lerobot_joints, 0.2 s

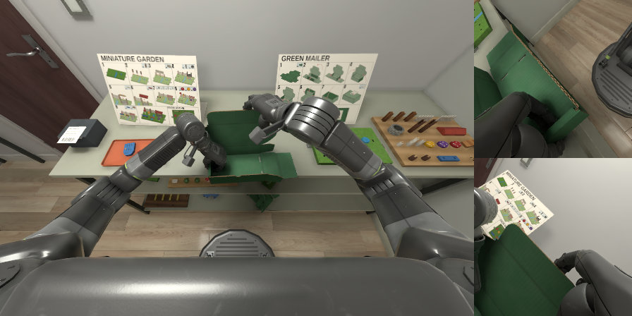R joints 49 32 -45 133 27 -84 42, 444 -55 1028, 34 16 -93, 84 40 37, 83, tips 15 -2 124, 24 96 125, 6 96 125, -10 41 66, -22 39 59. L joints 42 28 -49 102 61 -92 -39, 396 101 820, 2 31 -95, 6 95 31, 6, tips 16 -35 124, 23 -57 125, 6 -56 123, -10 -43 55, -22 -42 51. Torso joints 304. Base. Head 0 55. Camera 79 0 1382, 55 0 -84, 0 -100 0
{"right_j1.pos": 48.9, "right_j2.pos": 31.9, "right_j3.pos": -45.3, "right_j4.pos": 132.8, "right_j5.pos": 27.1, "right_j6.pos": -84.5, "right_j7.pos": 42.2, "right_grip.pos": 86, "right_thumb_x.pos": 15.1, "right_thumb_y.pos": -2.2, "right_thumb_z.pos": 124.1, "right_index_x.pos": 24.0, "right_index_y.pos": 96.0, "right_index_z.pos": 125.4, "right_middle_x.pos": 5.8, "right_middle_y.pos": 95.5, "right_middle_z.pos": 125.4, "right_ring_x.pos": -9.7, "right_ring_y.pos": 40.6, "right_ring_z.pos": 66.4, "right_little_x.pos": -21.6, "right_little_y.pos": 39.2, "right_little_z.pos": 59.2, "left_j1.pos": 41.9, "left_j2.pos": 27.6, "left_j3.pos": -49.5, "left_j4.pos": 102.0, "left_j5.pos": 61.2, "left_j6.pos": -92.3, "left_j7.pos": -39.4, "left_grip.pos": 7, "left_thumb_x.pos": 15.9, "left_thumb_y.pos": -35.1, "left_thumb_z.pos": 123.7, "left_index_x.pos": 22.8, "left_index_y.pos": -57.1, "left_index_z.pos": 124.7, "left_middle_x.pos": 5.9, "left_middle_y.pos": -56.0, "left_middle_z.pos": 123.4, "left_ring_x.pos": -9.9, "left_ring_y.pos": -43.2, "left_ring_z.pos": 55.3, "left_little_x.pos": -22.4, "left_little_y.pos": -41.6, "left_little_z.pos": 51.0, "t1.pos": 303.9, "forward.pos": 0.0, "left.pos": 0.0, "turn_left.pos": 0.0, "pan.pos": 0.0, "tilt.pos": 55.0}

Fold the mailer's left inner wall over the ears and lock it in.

{"right_j1.pos": 48.9, "right_j2.pos": 31.9, "right_j3.pos": -45.4, "right_j4.pos": 132.8, "right_j5.pos": 27.1, "right_j6.pos": -84.5, "right_j7.pos": 42.2, "right_grip.pos": 86, "right_thumb_x.pos": 15.2, "right_thumb_y.pos": -2.2, "right_thumb_z.pos": 124.2, "right_index_x.pos": 23.3, "right_index_y.pos": 95.9, "right_index_z.pos": 125.4, "right_middle_x.pos": 5.8, "right_middle_y.pos": 95.5, "right_middle_z.pos": 125.5, "right_ring_x.pos": -9.7, "right_ring_y.pos": 40.6, "right_ring_z.pos": 66.6, "right_little_x.pos": -21.5, "right_little_y.pos": 39.2, "right_little_z.pos": 59.3, "left_j1.pos": 39.9, "left_j2.pos": 28.5, "left_j3.pos": -47.4, "left_j4.pos": 103.4, "left_j5.pos": 60.2, "left_j6.pos": -90.2, "left_j7.pos": -34.4, "left_grip.pos": 0, "left_thumb_x.pos": 15.9, "left_thumb_y.pos": -38.1, "left_thumb_z.pos": 122.7, "left_index_x.pos": 22.8, "left_index_y.pos": -56.1, "left_index_z.pos": 124.7, "left_middle_x.pos": 5.9, "left_middle_y.pos": -56.0, "left_middle_z.pos": 122.4, "left_ring_x.pos": -10.0, "left_ring_y.pos": -43.2, "left_ring_z.pos": 55.3, "left_little_x.pos": -22.0, "left_little_y.pos": -41.6, "left_little_z.pos": 51.0, "t1.pos": 303.9, "forward.pos": 0.0, "left.pos": 0.0, "turn_left.pos": 0.0, "pan.pos": 0.0, "tilt.pos": 54.9}
